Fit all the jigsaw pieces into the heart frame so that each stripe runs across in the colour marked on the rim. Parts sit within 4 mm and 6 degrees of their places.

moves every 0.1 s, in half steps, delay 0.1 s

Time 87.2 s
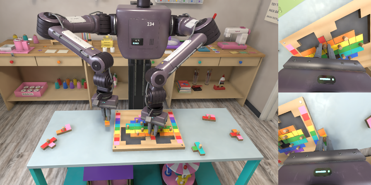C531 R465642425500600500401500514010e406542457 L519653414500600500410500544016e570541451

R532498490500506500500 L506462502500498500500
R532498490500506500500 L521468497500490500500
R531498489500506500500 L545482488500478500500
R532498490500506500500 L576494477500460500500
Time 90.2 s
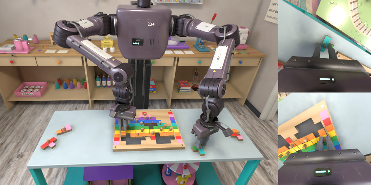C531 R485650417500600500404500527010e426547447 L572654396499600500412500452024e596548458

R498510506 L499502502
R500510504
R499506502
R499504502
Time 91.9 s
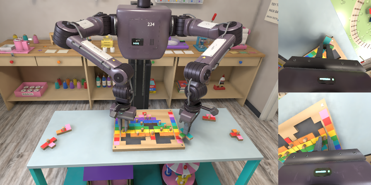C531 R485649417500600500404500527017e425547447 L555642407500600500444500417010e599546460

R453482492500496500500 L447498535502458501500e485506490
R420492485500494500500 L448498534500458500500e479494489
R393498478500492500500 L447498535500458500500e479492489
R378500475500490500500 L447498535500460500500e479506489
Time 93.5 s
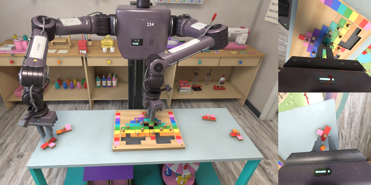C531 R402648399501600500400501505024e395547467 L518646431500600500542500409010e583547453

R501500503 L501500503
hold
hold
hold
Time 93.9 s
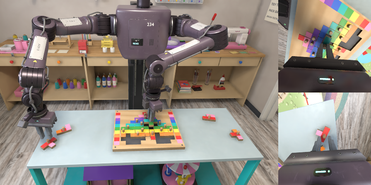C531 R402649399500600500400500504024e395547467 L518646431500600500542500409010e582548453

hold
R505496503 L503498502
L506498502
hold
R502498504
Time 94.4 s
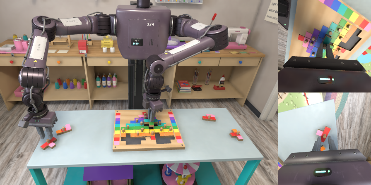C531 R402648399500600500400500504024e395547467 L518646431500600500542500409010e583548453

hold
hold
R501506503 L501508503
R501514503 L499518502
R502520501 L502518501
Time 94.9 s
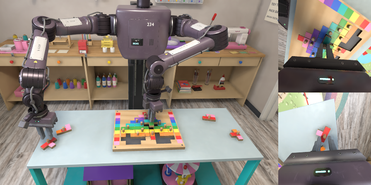C531 R402650399500600500400500504024e395548467 L518648431500600500542500409010e583548453

R502522501500500500476 L502514501
R502518504 L503512502
R502510504 L502512504
R502502501 L501510503
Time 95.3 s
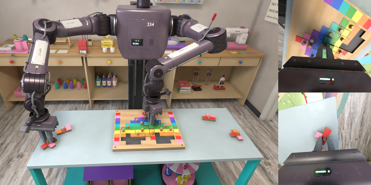C531 R402654399500600500400500504011e396550466 L518651431500600500542500409010e582551453

L501510503
L502508501
L502504501
hold
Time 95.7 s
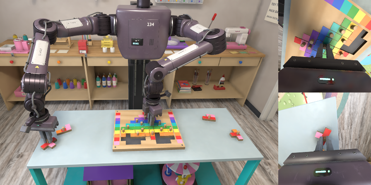C531 R402654399500600500400500504011e396550465 L518653431500600500542500409010e581552453

hold
R501488503 L502502501500500500510
R503472502 L502502501500500500507
R513450501500502500500
R530438505500506500500
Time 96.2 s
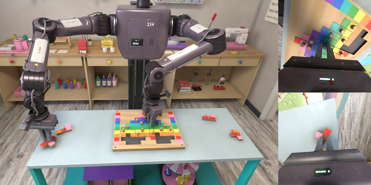C531 R403651399500600500400500504011e396549466 L518653431500600500542500409020e581552453

R566450508500512500500
R597470511500520500500 L501496503
R620488512500524500500e531494470 L502488501
R630496511500526500500 L503480502500500500507
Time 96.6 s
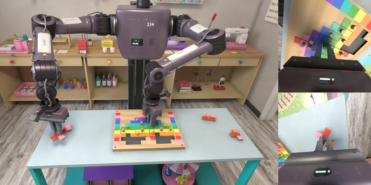C531 R419642400500600500401500516011e395546467 L518653431500600500542500409017e581552453

R632498512500526500500 L505468503
R634498513500528500500 L513462506500498500500
R634498513500528500500 L540470511500492500500
R632498512500526500500e570506452 L568484517499484502500e563486523
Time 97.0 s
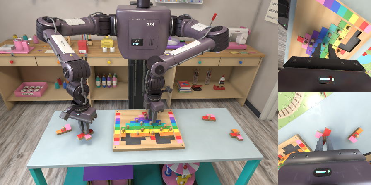C531 R448642402500600500406500535011e404546459 L520646431500600500543500410024e584549453

R634498513500526500500e582492452 L595494522500480500500e584488536
R634498513500528500500e589496457 L611496527500476500500e591494548
R632498512500528500500e596502461 L617500529500476500500e593500559
R629498513500528500500e603498468 L615500528500476500500e591500566
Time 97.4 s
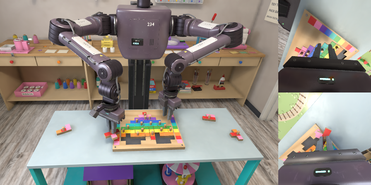C531 R477642405500600500416500554011e421546449 L541645436500600500557500418024e601547461

R630498511498526499500e607504473 L613498526500474500500e582502576
R630498511498526499500e615504483 L613498526500474500500e575502580
R629498513500528500500e621502491 L612500528501476498500e569504586
R627498512500528500500e624510502 L612500528501476498500e559506587
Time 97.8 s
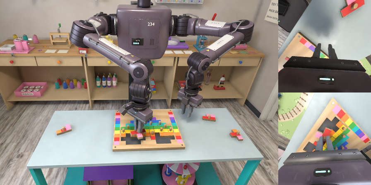C531 R506642407499600500428500570011e444546443 L567645442499600499572500431024e621547478

R625500512498526499500 L613500526501474498500e551504589
R614502510498524499500 L609502526500476500500
R585510508499518497500 L592506523500480500500
R552516507499510497500 L571512519499484497500
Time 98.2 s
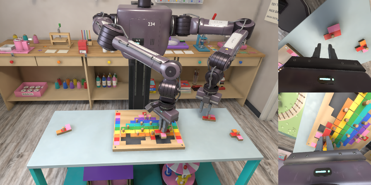C531 R533642409499600500443500582011e470549446 L591646447499600500583501445024e633548499

R519516503 L539512510499490497500
R502510501500502500500 L512508503
R494504501 L502502501
hold
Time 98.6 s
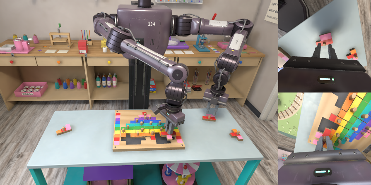C531 R537646409500600500446500584011e478553448 L599649449500600499587500450024e635550507

hold
R498498503
hold
hold
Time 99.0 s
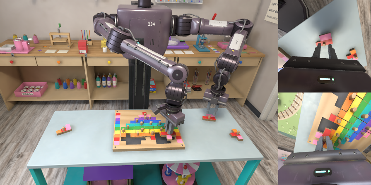C531 R537646409500600500446500584011e478553448 L599649449500600499587500450024e635550507

L494498501
R492500502 L493498500
hold
R495498504
hold
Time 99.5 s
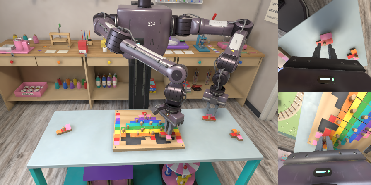C531 R536646409500600500446500584011e478553448 L599649449500600499587500450024e635550506

hold
R496506502 L499506502
R496514502 L499514502
R499516502 L499520502
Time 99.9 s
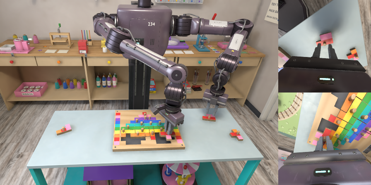C531 R536646409500600500446500584011e478553448 L599649449500600499587500450024e635550506

R498514503 L501522503500500500476
R498512503 L499518502
R496510502 L498512503
R498508503
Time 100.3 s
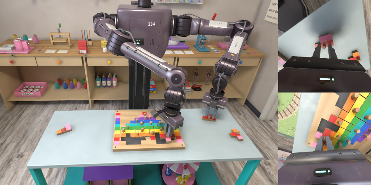C531 R537650409500600500446500584011e479555449 L599654448500600499587500450024e634551505

R500508504
R501508503
R499504502
hold
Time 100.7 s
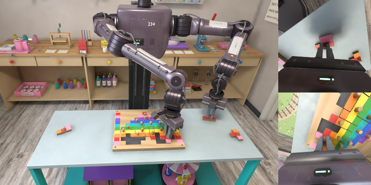C531 R537652409500600500446500584011e480557449 L599655449500600499587500450010e634552505

hold
R496498502500500500510 L497484501
R496498502500500500506 L496470500
L486452496500510500500
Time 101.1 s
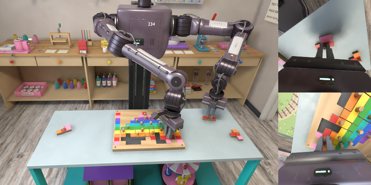C531 R537653409500600500446500584011e480557449 L599654448500600499587500450010e634551505

L474444493501522498500
L454456483501538498500e488478462
L438474475500550500500e480478442
R498490503 L431488471500558500500e473484434
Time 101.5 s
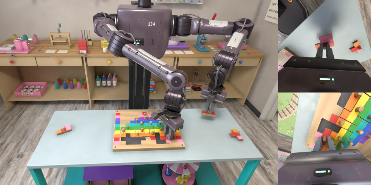C531 R537653409500600500446500584017e480557449 L593644446500600499577500436010e633548502

R498480503498500499508 L428496471500560500500e468488430
R497470505 L427498473500560500500e460488428
R492464505500498500500 L427498473500560500500
R473472505500494500500 L430498472500560500500
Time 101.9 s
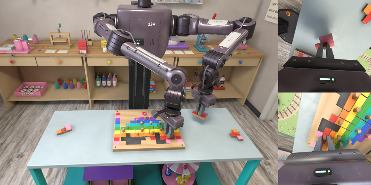C531 R537649409500600500446500584023e478555448 L578642439500600500542500409010e627545487

R451484507500488500500 L430498472499560502500
R418492507500480500500 L427498470499560502500
R389498511500472500500e393474478 L427498470498560499500
R376500514502466501500 L427498473498560499500
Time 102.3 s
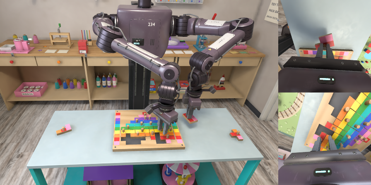C531 R527645410500600499438500579025e466550445 L563643433499600500497500400010e617543474

R373498514502466501500 L429498474500560500500
R374500513500466500500 L432500473500560500500
R375498511500466500500 L431498471499560502500
R373498514502466501500 L428498471499560502500
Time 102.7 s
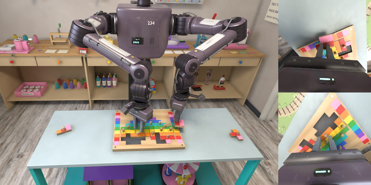C531 R499645412500600499420500560025e440545444 L547643426500600500452500412010e603541463

R374498513500466500500e406478533 L430496472500560500500e424488466
R372500512500466500500e411478541 L430498472498560499500
R372498512502466501500e415484545 L430496472498560499500
R375496511500466500500e416494551 L430496472499560502500
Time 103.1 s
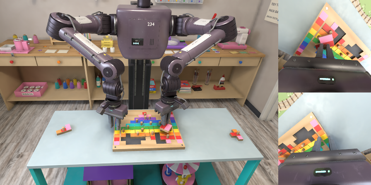C531 R471645414500600499407500538025e417540451 L532643420500600501418500443010e588539456

R377498512500466500500e417508557 L433498472499560502500
R376500514502466501500e422522560 L433500472500562500500
R374500513502466501500e429522564 L433500472500560500500
R375500511500466500500e438524565 L434500473499558502500
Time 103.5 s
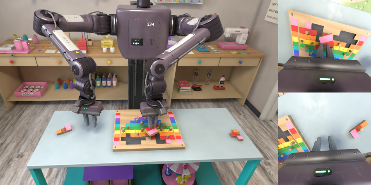C531 R444645417500600500401500513025e398541465 L516643413500600501401500485010e570538452

R380500510499466502500e451520559 L439502476499554502500
R398506512499470502500e467512545 L457508482499540502500
R423512510499476502500e483514527 L474516488497526501500
R457510504499486502500e493514512 L492514495e479524499
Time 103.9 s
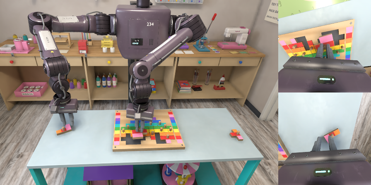C531 R417646419501600500401501488025e386545479 L503644407500600501403500524010e554539452

R485506502e498514499 L499510502500504500500e492526497
R499502502 L503504502
hold
R501498503500500500500 L502498504
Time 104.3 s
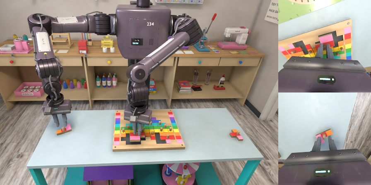C531 R412648419500600500402500482025e384547481 L501646406500600500405500530010e553543451

hold
hold
hold
R504498500 L505498503
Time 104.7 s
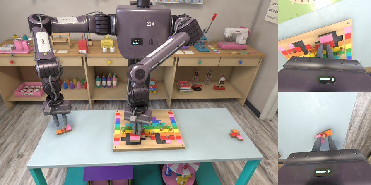C531 R411648419500600500402500482025e384547481 L501646407500600500405500530010e553543451

R506496502 L508500503
R506496502 L507500504
hold
hold
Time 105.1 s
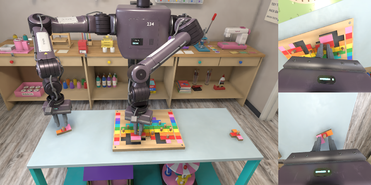C531 R412648419500600500402500482025e385547481 L502647407500600500404500530010e553543451

hold
R502508504 L502506501
R503516502 L502514501
R502520501 L501516503
R502522501500500500475 L502514501
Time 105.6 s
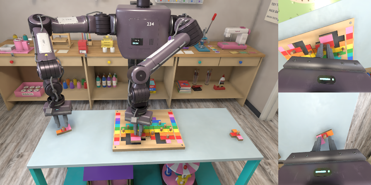C531 R412650419500600500402500482025e385548480 L502648407500600501404500530010e553544451

R502518504 L503512502
R503512502 L502510504
L505510503
L505510503
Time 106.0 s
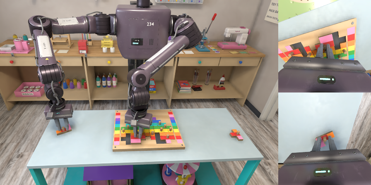C531 R412655419500600500402500482025e386549479 L502651407500600500404500530010e552546451

L505506503
L503504502
hold
hold
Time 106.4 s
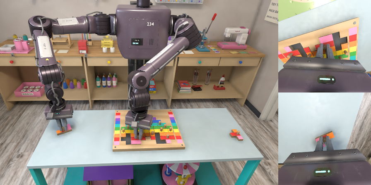C531 R412655419500600500402500482010e386549479 L502653407500600500404500530010e552547451

R501484503 L502500504500500500510
R503470502 L502500504500500500507
R516452501500508500500
R533442500500516500500
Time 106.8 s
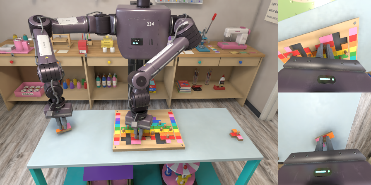C531 R412652419500600500402500482010e385549480 L502653407500600500405500530016e552547451

R554454496500526500500
R573474496502536501500 L502496501
R583490496502542501500 L502490501
R585496492500544500500e539494449 L503480502500500500507
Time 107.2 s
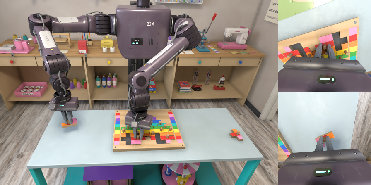C531 R423643418500600500400500502010e387547477 L502653407500600500405500530017e552547451

R586498495500544500500 L502468504
R586496495500544500500 L505460503
R585498497500544500500 L523468505
R584498494498544499500 L547484508
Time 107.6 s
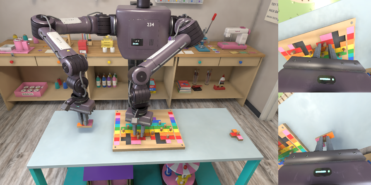C531 R442642416500600500406500534010e395546467 L503647407500600500404500530024e554543451

R585498492498544499500 L579494510
R587498493500544500500e560498453 L606496512500498500500
R586498495500544500500e567488454 L621498515
R584498494500544500500e569494458 L625500515
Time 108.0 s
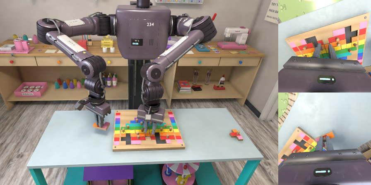C531 R460643414500600500422500563010e406547457 L519645408500600500404500529024e569539451

R583498496500544500500e571496462 L624500517e597502526
R583498496500544500500e573498466 L622498516500498500500e597508533
R582498493500544500500e573506470 L624498514e594516538
R584498494500544500500e578504474 L624498514e585514542
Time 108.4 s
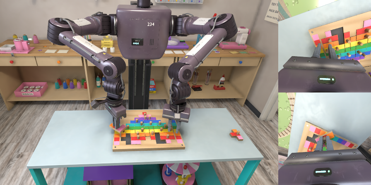C531 R479642413500600500447500585010e421545449 L546645411500600500404500528024e591538457

R583498496498544499500e580500477 L624500517e579518547
R584498494498544499500e584504482 L624498514500498500500
R581498495500544500500e585504485 L622498516e561512550
R581498495500544500500e588504492 L621498515e555518549
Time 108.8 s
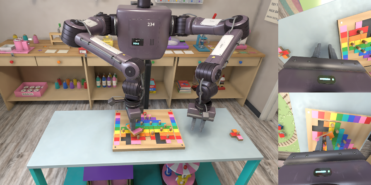C531 R498642411500600500478500598010e437546444 L573645414500600500404500527024e610540469

R581498495498542499500e585512497 L621500515
R580500493498542499500e584520501 L620498512501498498500e537516542
R570502494500538500500e581516506 L619498514e530520535
R559502497500532500500e573506508 L618502515
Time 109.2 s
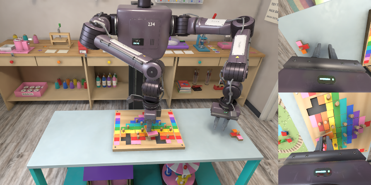C531 R516643409500600500511500599010e455548443 L600645416499600500404499527024e622543480

R536508499498520499500e550504508 L599506512
R516516501498510499500e529512506 L574510511e510522511
R502516501 L541510507
R497510501 L517508503500498500500
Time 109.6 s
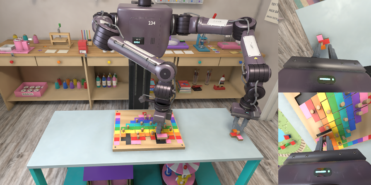C531 R526645408500600500528500596010e466549445 L623647419500600501404499526024e626546486

R497502501
hold
L498498503
hold
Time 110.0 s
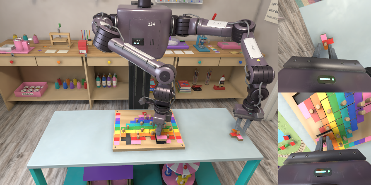C531 R526646408500600500528500596010e466550445 L625648419499600501403499526024e627548487

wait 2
R495498504 L496498502
R492498505 L492496502
R493498503
hold
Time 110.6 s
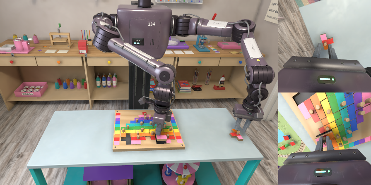C531 R525646408500600500528500596010e466550445 L625649419499600501403499526024e627548487

L498498503
hold
R498500503 L498500503
R498508503500502500500 L498506503
R498516503 L498514503
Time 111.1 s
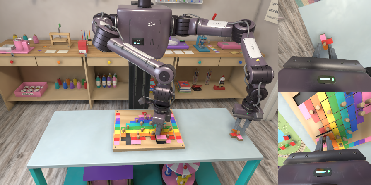C531 R525647408500600500528500596010e466550445 L624649419499600501403499526024e627548487

R499516502 L499520502
R499514502 L499522502498500499476
R498512503 L498518503
R498510503 L498510503
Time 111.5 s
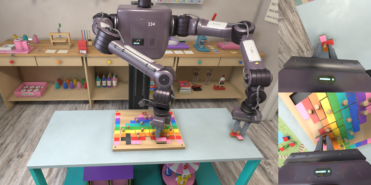C531 R525650408500600500529500596010e467552445 L625653419500600500403500526024e626549486

R498508503
R498508503
R496508502
hold
